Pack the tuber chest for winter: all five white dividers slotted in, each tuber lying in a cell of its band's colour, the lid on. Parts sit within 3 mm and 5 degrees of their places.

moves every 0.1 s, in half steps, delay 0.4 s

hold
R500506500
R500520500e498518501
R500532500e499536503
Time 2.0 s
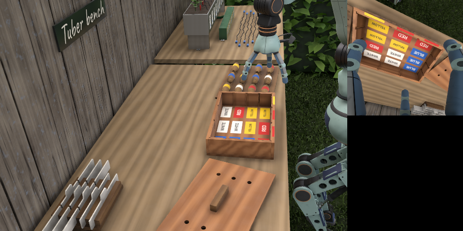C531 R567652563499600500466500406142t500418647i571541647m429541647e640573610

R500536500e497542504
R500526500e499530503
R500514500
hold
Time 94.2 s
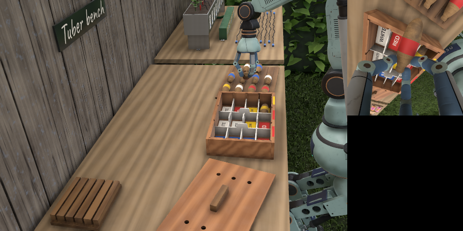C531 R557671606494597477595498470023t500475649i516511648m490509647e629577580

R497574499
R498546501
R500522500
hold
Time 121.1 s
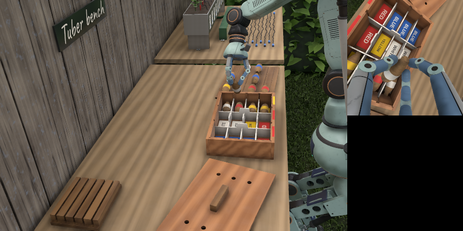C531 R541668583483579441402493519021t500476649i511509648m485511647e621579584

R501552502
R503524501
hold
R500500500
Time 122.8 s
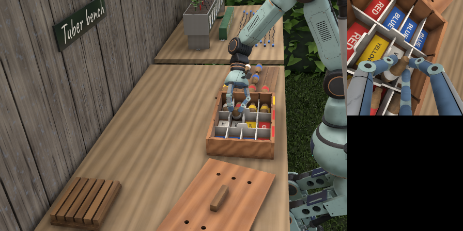C531 R541693576481575436402491518021t500476649i511509648m485511647e608584590

Rt500492499i503501500m497502500
Ri501499500m500499500
Rt500497500i500498499m501498500
hold
hold
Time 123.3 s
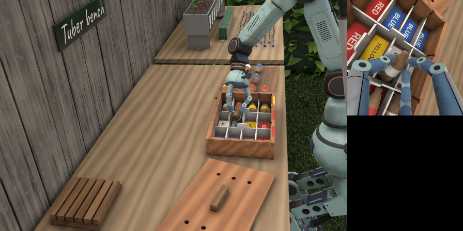C531 R541693576481575436402491518030t500470647i514511648m482512647e608584590

Rt500501500
Rm500499500
hold
hold
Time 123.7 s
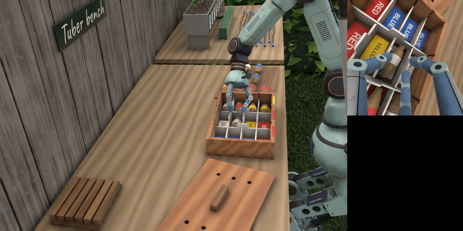C531 R541693576481575436402491518033t500465647i515509647m482511647e608584590

R499492507
R499484521504500498500
R497486550514502496500
R495490578526502490500
R493494598538502487500
R492498605545502483500
R491500608548504484500
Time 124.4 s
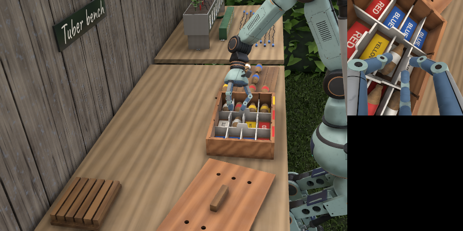C531 R541691578481576437402491518032t500466647i515509647m482510647e609583590

R491500613550504483500
R492500614550502483500
R491502613552502484500
R493506612552502484500
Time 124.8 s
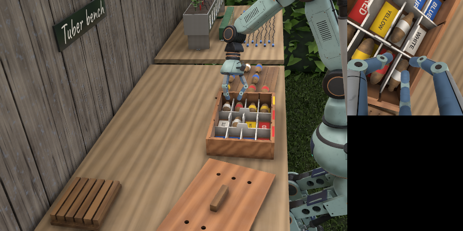C531 R539690602490592462402496518032t500466647i515509647m482510647e609583591

R492512605549502486500
R492530590540502490500
R493546570528500493500
R497546537514500496500
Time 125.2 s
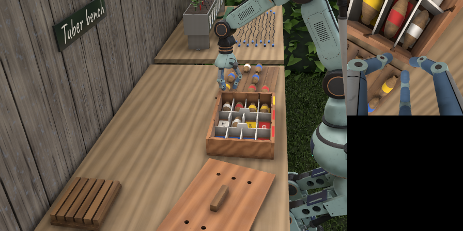C531 R538691625499600494402500519032t500466647i515509647m482510647e605585592

R499536512
R500520500
hold
hold
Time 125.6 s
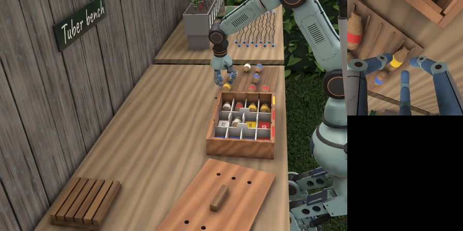C531 R536697645507597521402503520032t500466647i515509647m482510647e598590596

hold
R497514499503500501500
R497528499
R501530497
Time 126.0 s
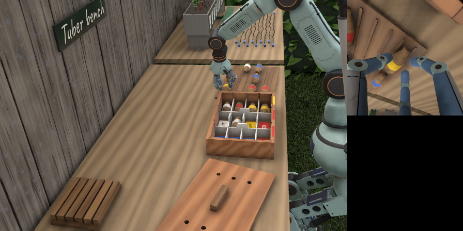C531 R536701646508597523402503520032t500466647i515509647m482510647e595591598

R504526498
R504514498
hold
hold
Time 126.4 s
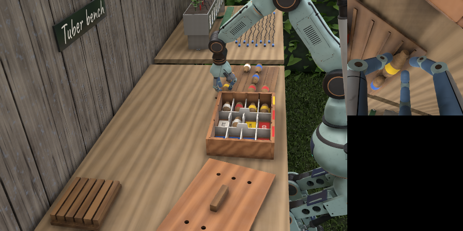C531 R536705646507597524402502521032t500466647i515509647m482510647e594592598

Rt500510500i495497500m503498500
Rt500508501
Rt500509501
Rt500509500i497497499m504497498
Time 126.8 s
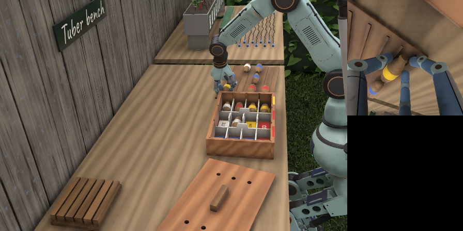C531 R537708646507597524402502520032t500466647i515509647m482510647e593593599

Rt500510499i496495498m505496497
Rt500513497i494493497m507494496
R498502501t500516495i494491496m507493496
Rt500518492i493489495m507492496
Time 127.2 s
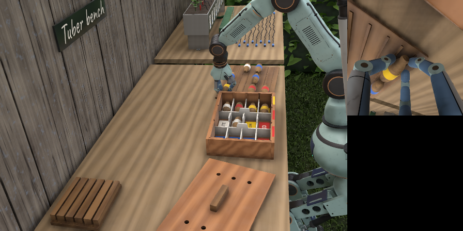C531 R537708646507597524402502520025t500472649i512508648m483510648e593593599

Rt500519492i494488494m506491496
hold
hold
R501486497
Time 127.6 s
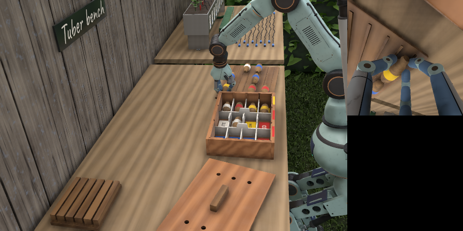C531 R537708646507597524402502521022t500474649i511508648m486510646e593593599

R503468488498500501500
R509448458489500505500
R518436425478498506500t500511496m498497500
R523430407467498509500t500516494m497495501
